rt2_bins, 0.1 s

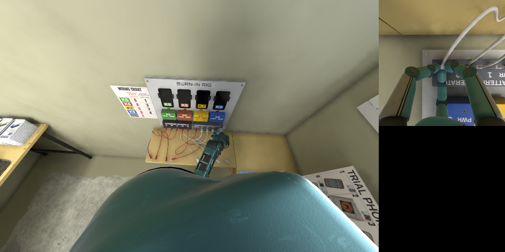R 370 -423 110, 72 -49 -50, 69 58 43, 2, tips 0 -14 152, 11 7 152, -1 1 145. Base. Head -30 57. Camera 91 -35 855, 47 -27 -84, -49 -87 0

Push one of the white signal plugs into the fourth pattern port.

0 128 128 128 128 128 128 239 128 125 130 131 130 131 126 129 130 128 128 128 128 128
